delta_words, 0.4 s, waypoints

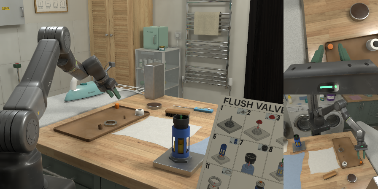R -143 459 1685, 40 80 45, 75 0 -67, 42. Base. Camera 1395, 0 26 97, 100 1 0

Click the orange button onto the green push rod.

R right 9 down 43 away 14 ccw 1 B500500500
